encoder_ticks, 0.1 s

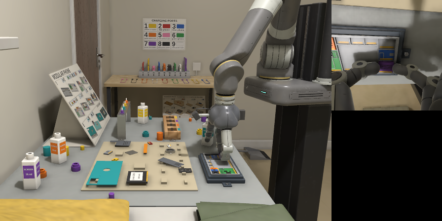R joints -64 41 -30 114 18 44 108, 435 288 26, -4 -7 -100, -26 -96 8, 24, tips 0 -26 158, 30 118 163, 0 21 160, -30 115 165. Torso joints 728. Camera 914 1213 407, -29 -93 -23, -96 29 2
1321,2510,1701,3341,2253,2550,3277,24,0,-26,158,30,118,163,0,21,160,-30,115,165,728

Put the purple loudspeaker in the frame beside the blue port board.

1322,2510,1701,3341,2253,2550,3277,22,0,-25,158,30,118,163,0,19,160,-30,117,164,728
